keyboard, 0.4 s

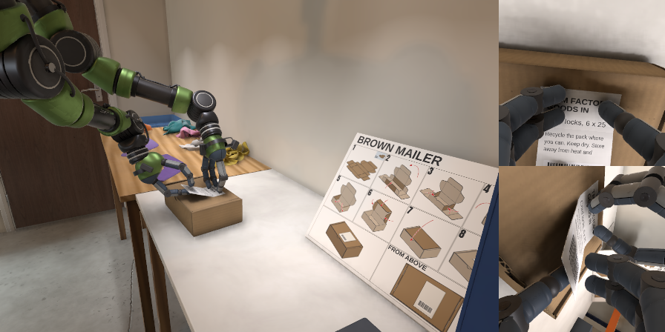R -176 335 810, 88 47 -3, 46 -84 29, 9, tips 0 -16 147, 12 11 145, -12 9 146. L -102 352 853, 0 100 0, 54 0 -84, 29, tips 0 24 145, 12 -23 146, -12 -23 146. Base. Camera 1222, 0 32 95, 100 1 0

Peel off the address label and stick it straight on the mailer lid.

R> d1 r1 z8 thumb 0 0 -1 index 0 -1 1 middle 0 1 1 L> z2 middle 0 -1 0
